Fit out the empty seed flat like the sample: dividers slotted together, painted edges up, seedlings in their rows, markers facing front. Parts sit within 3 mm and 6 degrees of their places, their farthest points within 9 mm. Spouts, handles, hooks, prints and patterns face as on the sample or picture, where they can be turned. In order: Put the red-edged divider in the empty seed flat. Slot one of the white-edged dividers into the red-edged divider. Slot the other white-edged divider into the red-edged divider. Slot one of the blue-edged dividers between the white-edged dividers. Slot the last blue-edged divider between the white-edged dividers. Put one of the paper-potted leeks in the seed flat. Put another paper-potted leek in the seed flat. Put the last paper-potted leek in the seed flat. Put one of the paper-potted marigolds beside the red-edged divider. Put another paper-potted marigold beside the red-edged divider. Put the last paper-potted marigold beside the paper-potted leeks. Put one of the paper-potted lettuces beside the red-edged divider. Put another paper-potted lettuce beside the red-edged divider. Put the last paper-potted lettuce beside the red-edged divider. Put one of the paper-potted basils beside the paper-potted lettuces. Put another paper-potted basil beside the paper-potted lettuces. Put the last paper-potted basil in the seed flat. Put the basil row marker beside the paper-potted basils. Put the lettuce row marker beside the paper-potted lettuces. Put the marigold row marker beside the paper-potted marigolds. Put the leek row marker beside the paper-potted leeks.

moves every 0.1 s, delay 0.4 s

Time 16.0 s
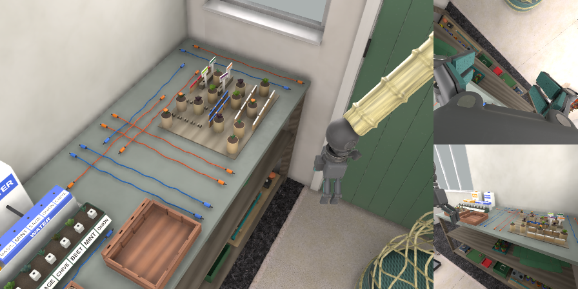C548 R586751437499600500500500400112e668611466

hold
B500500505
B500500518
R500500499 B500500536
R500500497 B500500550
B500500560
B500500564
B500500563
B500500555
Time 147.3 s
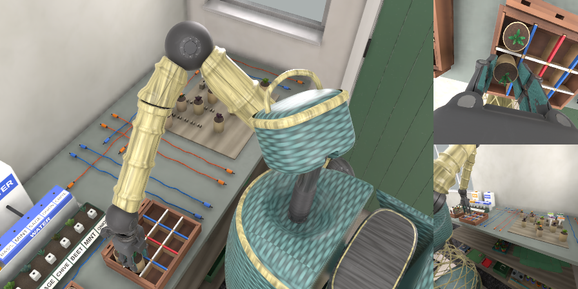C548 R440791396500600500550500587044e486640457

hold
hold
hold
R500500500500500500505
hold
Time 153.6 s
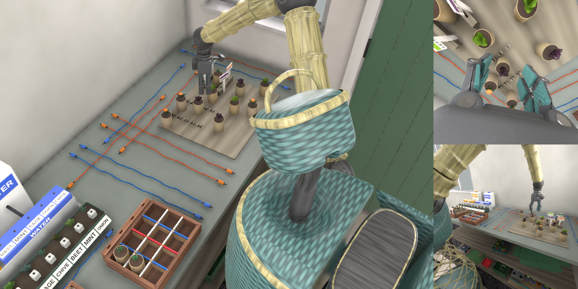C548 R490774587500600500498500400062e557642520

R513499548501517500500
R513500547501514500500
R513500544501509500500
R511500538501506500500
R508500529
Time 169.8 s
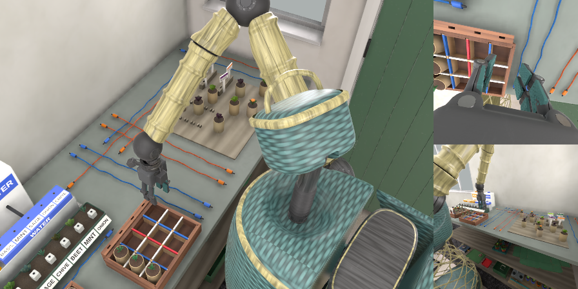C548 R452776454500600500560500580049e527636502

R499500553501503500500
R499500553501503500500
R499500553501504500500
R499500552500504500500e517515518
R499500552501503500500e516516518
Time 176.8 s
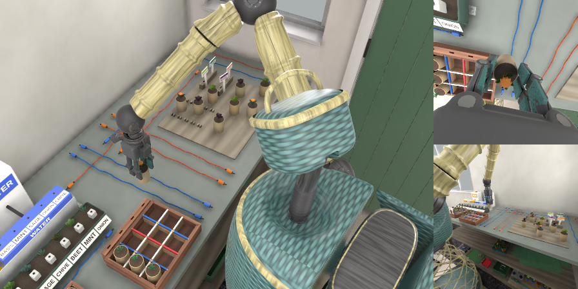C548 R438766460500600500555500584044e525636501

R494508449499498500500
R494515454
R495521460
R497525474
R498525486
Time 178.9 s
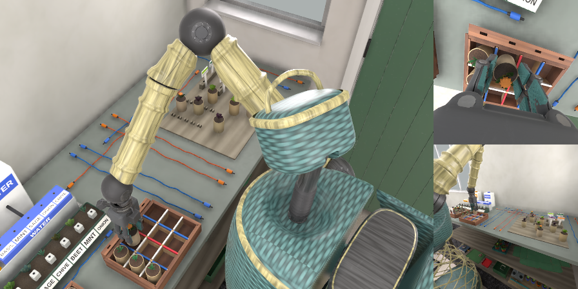C548 R434788417500600500549500587044e491641471

R500504499
R500502500
hold
hold
R500501500500500500505
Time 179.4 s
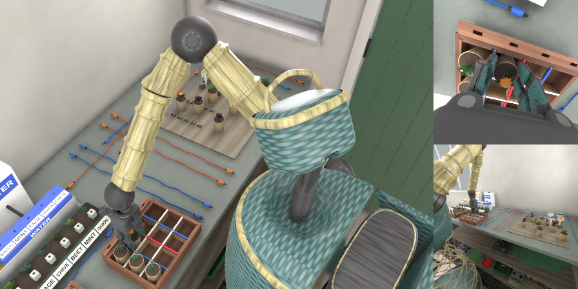C548 R434795417500600500549500587044e488644469

hold
hold
hold
hold
hold
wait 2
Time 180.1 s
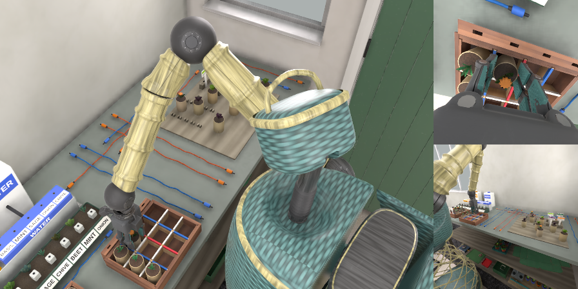C548 R434795417500600500549500587049e488644469

R500497500
R500493500
R500488500
R500482500
R500474503
R501467508
R504469521500501500500
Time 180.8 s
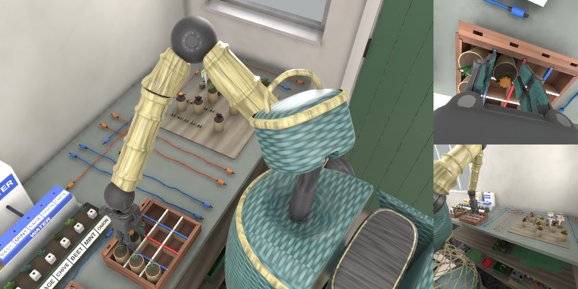C548 R434793417500600500549500587049e490642470

R508479538500502500500
R510489551500503500500e532498536
R510494554500504500500e531502536
R510497555500505500500e529503533
R510499554501506499500e528503529
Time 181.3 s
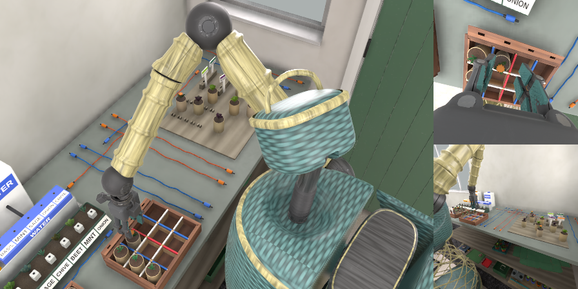C548 R435779424500600500550500587049e503636480

R510500554501506499500
R510500555501505500500
R511500554501505500500
R511500554501506500500
R510500554501506500500
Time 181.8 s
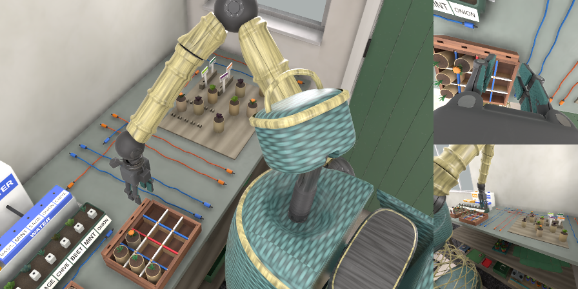C548 R440776454500600499557500582049e519638499

R509500555501506500500
R510500554500505500500
R510499554500505500500e527512522
R511500554501505500500e525512519
R510500554501506500500e522511516
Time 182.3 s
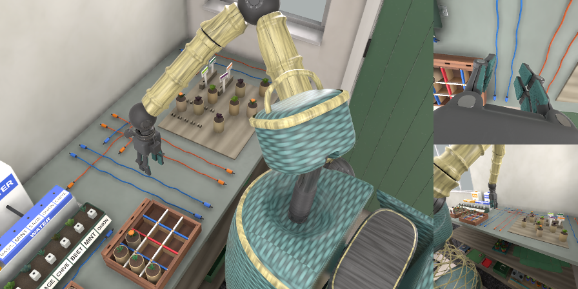C548 R446776485500600500566500575049e535642512

R510500554501506499500e520512515
R509500554501505500500
R510500555501505500500
R510500554501506500500
R510500553501506500500
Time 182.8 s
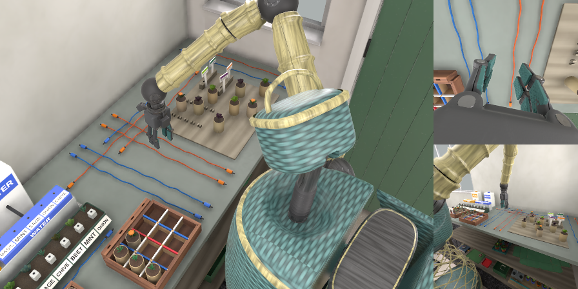C548 R451776515500600499573501568049e549649523

R510500554501505500500
R510499555501505500500e511516512
R510500555501506500500e509517512
R509500553501505500500
R509499550501504500500
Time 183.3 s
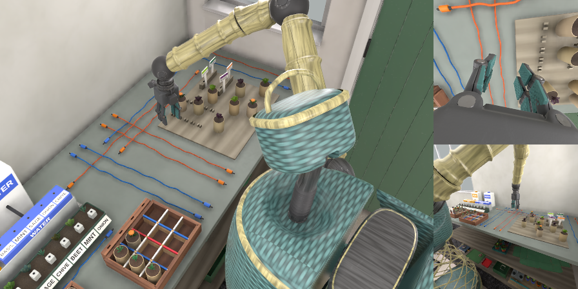C548 R456776546499600500580501560049e557656530

R508500543501503500500
R506500536
R504500525
R502499515
R501498506
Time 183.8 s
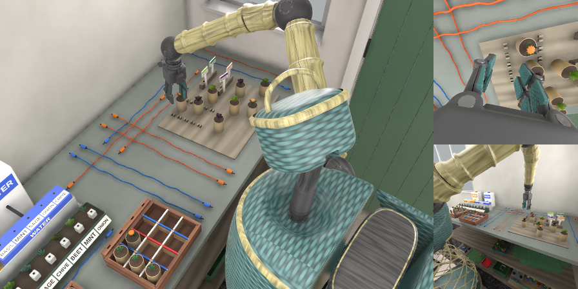C548 R461776576500600500585501552049e561665536

R500499502
R500500501
R500500500
hold
hold
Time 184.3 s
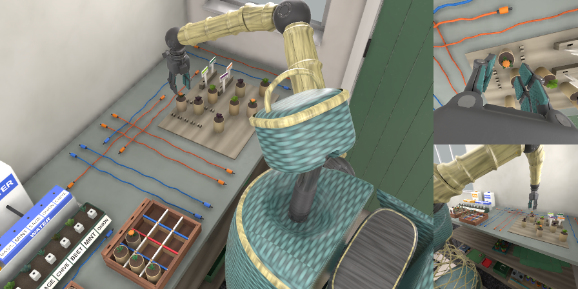C548 R463776586499600500585500552049e560668537

hold
hold
R499499499
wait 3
R500502499500501500517
R499506499
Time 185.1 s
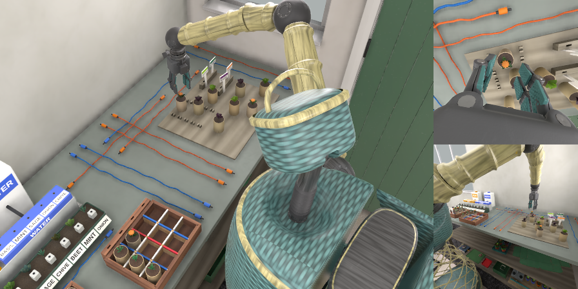C548 R463776586499600500585500552049e560668537

R498512499499500499500
R499518500
R499524500
R500527499e495514505
R500525499e497514505
R500520499
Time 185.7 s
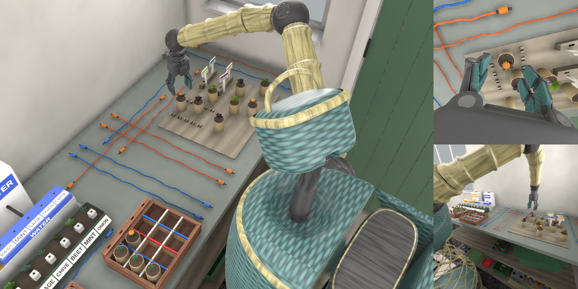C548 R462780586500600500586500551066e558670538

R500512499
R500506499
R500503499
hold
R500500499
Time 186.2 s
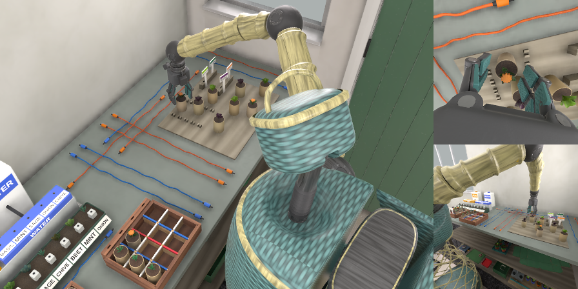C548 R462793586500600499586500551066e555676540

hold
hold
R500499499500500500476
hold
hold
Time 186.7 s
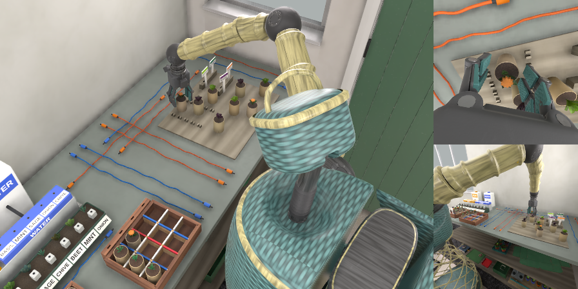C548 R462795586500600500586500551066e555677540

hold
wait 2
R500495500
R500490500
R499482499
R499474497
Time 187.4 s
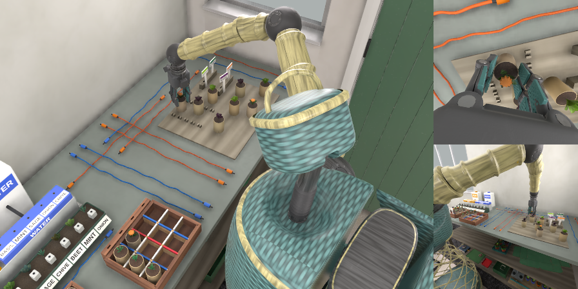C548 R462795586500600499586500551044e555676540

R499464492500499500500
R499458485
R497459474500498500500
R495465463500496500500e512476489
R494474455500495500500e510478489
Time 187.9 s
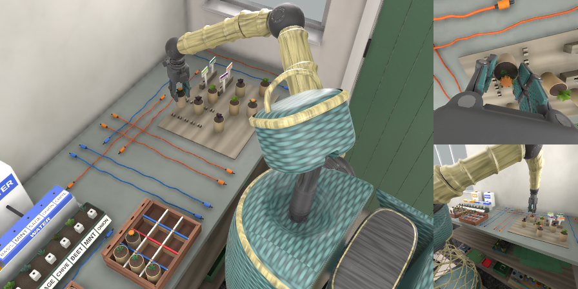C548 R462783584500600499585500552044e558670538

R495484450500495499500e505480489
R495491447500495499500
R494496446499495500500
R494499446499495500500
R494500445499495500500
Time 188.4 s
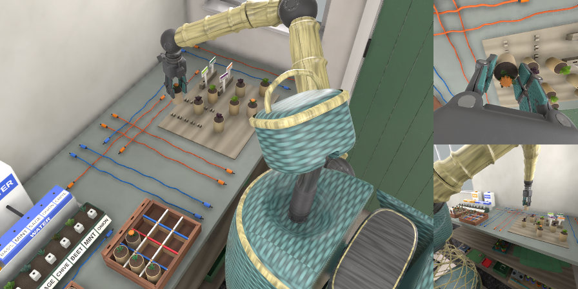C548 R461767564500600500581500558044e564657532

R494499445499495500500
R494499446499495500500
R495499446499495500500e490489490
R494500446500495500500e488489489
R494499447500495500500
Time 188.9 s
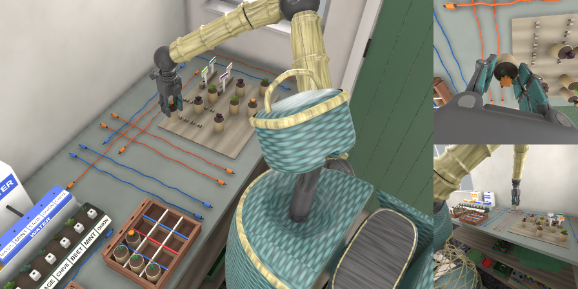C548 R458766534500600500576500566044e561648525

R494499446499495500500
R494499447499495500500
R495500447499495500500
R494500447499495500500
R494499447499495500500
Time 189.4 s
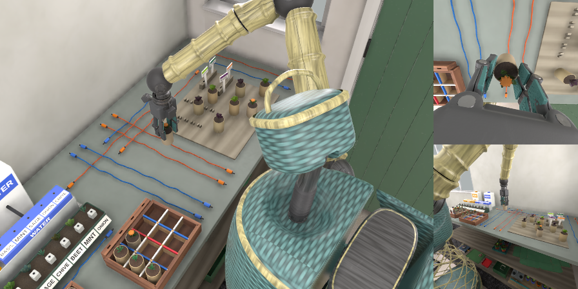C548 R456766504500600501569500573044e553640517

R494499446499495500500
R495500447500495500500e476491481
R494499447500495501500
R494499446499495500500
R494499446499495500500
